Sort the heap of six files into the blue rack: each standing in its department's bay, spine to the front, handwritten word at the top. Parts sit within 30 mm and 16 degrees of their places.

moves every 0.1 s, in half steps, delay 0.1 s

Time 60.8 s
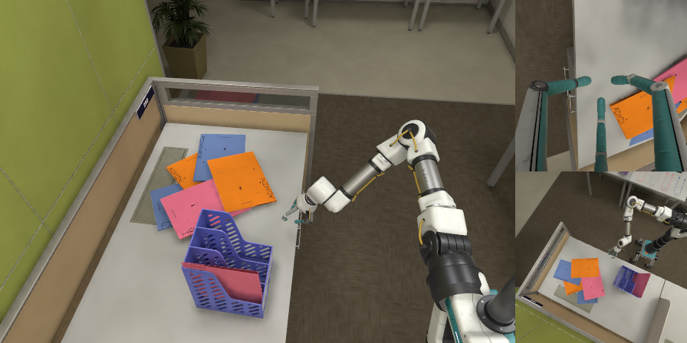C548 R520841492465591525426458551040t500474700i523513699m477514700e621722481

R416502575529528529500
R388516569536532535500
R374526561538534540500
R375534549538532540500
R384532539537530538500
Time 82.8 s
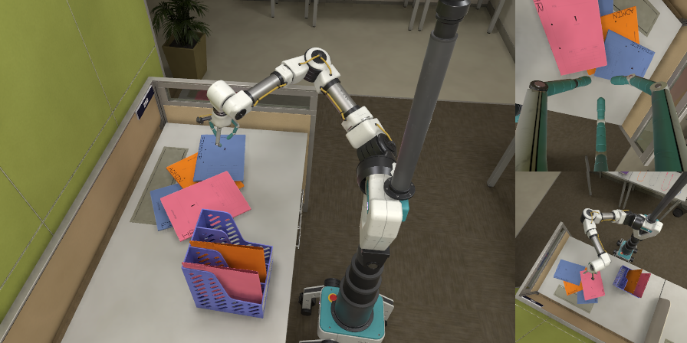C548 R451766535488595528519475595040t500474699i522513700m477513700e543697555

R470576466482428497500
R477596466477416500500e514566539
R488614469477410508500e532578553
R499626475480408519500e552588563
R516636488489414532500
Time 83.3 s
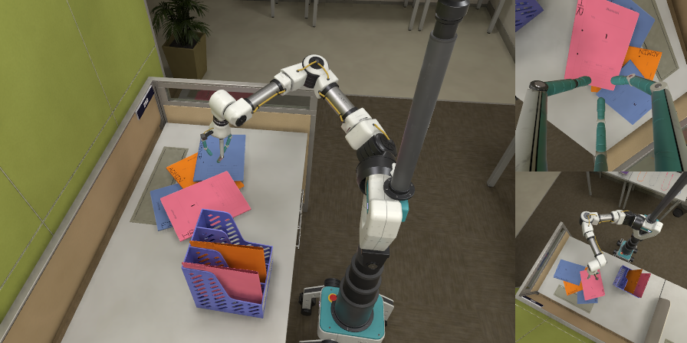C548 R445784528479598507469487594040t500474699i522513700m477513700e543707560

R531644501500424544500
R547642512510438551500
R557638519519452556500
R563626520528460554500
R567616522535466552500
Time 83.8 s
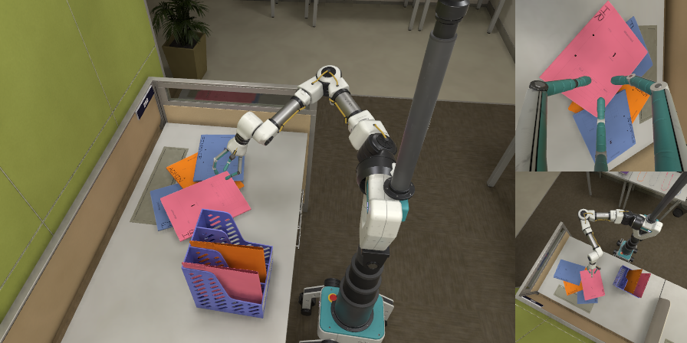C548 R448809529455589495437472573040t500474699i522513700m477513700e561728574

R568606524540468547500
R572604525545468544500
R574604526550464542500e588572507
R574600524554460537500e574558503
R573592521556458531500e561548499
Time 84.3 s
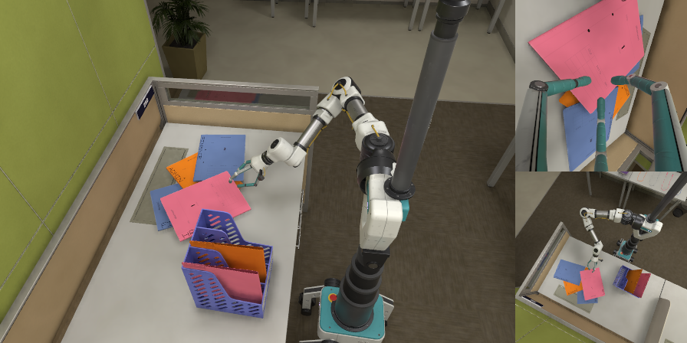C548 R461832536428569505439433542040t500474699i522513700m477513700e581745579

R566578515550460523500
R552560509541466516500
R536540506528476510500
hold
hold
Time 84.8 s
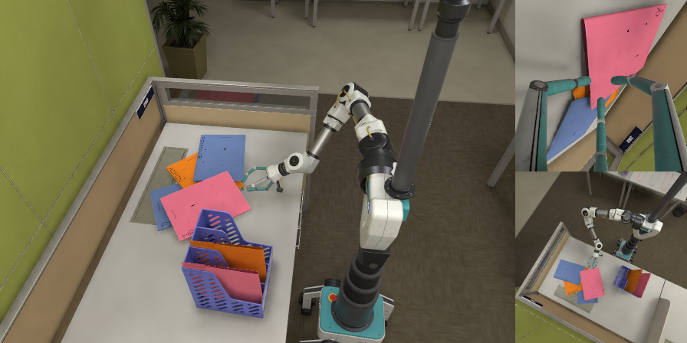C548 R471845540418557506444418506040t500474699i522513700m477513700e589752579

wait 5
R501496498
R500496500
hold
hold
hold
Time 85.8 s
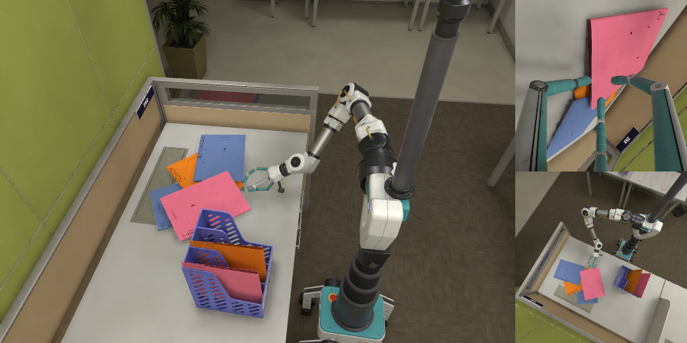C548 R471846540417556505444417504040t500474699i522513700m477513700e589752579

R488516499
R477538500501500502500
R465552500501502502500
R460552503
R456536502
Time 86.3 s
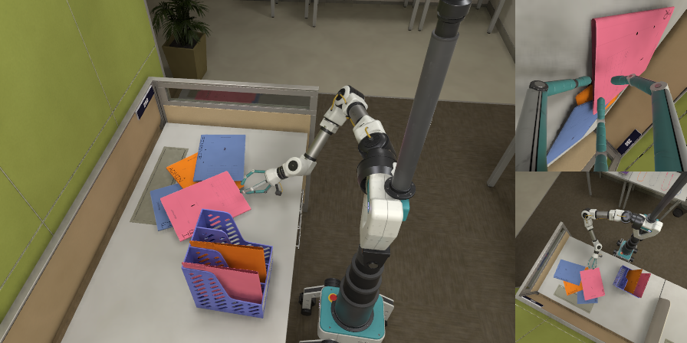C548 R467852540417556506445417504040t500474699i522513700m477513700e585755578

R454520501e455518491
R452508501e459510492
R454502501
R468500501
hold
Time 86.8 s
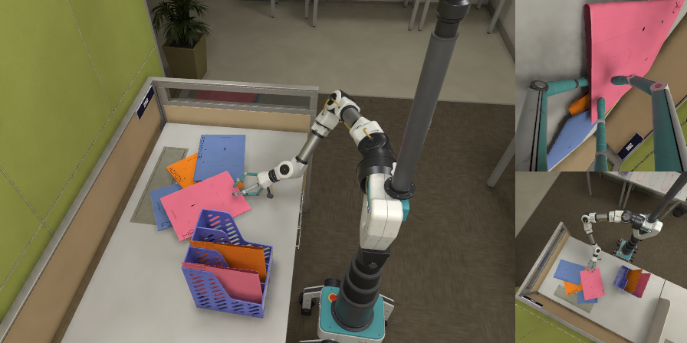C548 R458856541417555506445417504039t500474699i522513700m477513700e576759576

R494498498
Rt500502501i498498500m503498500
Rt500504501i496497500m505497500
Rt500505500i496497500
Rt500506500i495498500m505497500
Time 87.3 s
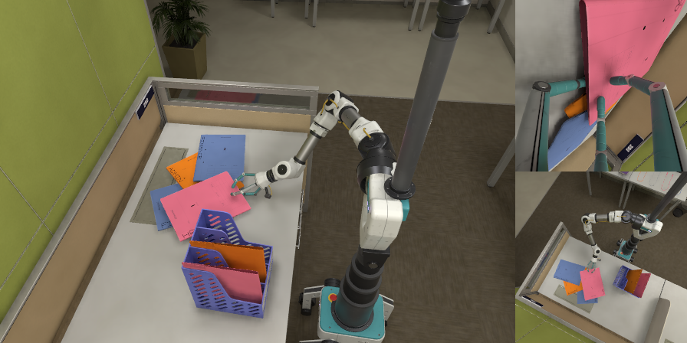C548 R456856541417555506445417504032t500478700i520511700m480511700e575760576

Rt500506500i495498500m505497500
Rt500505500i495498500m505497500
Rt500506500i496497500m505497500
Rt500501500i496497500m505497500
Rt500500499i496496499m505496499
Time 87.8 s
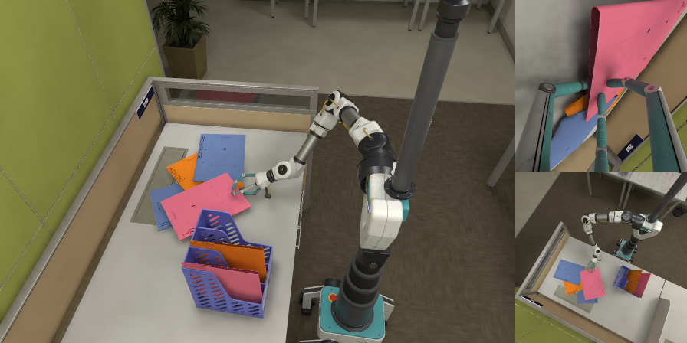C548 R456856541417555506445417504020t500484700i514509700m486509700e575760576

Ri495496499m506496499
Ri495496499m505496499
Rm505496500
Rt500501500i496496500m504496500
Rm505495499
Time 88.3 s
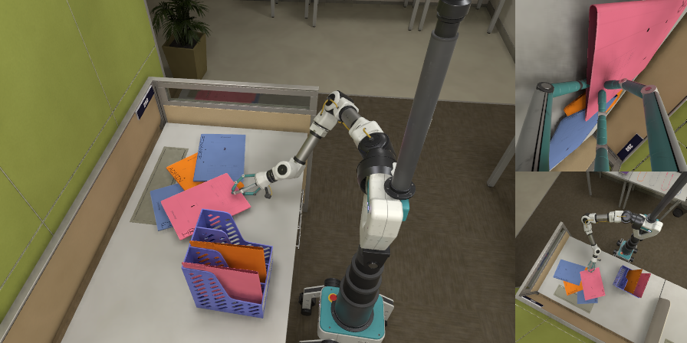C548 R456856541417555507445416504014t500481700i509507699m492507700e575760576

Ri496496500m506494499
Ri495496500m505495499
Rt500503499i495495499
R502500499t500509497i493494496m507493496
Rt500520493i481487489m520486489
Rt500530488i469480481m532479480
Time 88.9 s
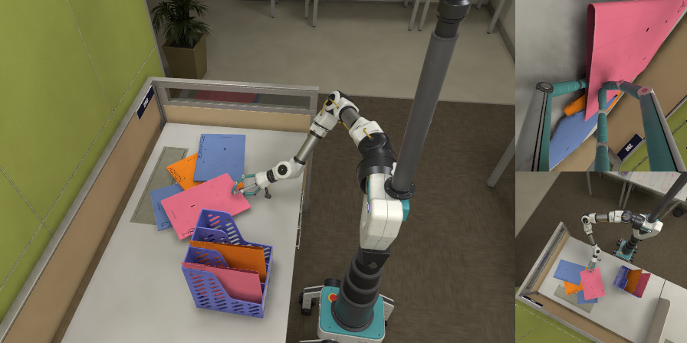C548 R456856541417555507445416504011t500480701i506506700m495505701e575760576

R503500497t500531487i466478479m535476478
hold
Ri468477481
hold
hold
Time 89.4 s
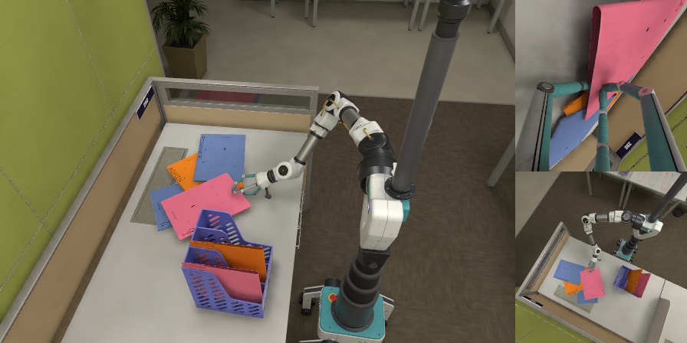C548 R456856541416553507447415504007t500485698i503506698m497506700e575760576

R504486499500500500500
R504466499500500506500
R500440500501500511500t500527489
R496414499500498513500
R485382500501498511500
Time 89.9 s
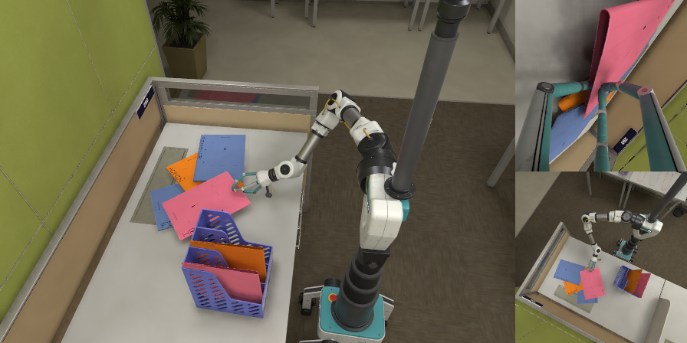C548 R456850542413549507451413504003t500485698i503504698m497504699e577759576

R477354500500500508500
R473334500500500506500e544444513
R471326498500500506500e543448510
R471324498500500506500e540454507
R473330498500500506500t500524491e536458506
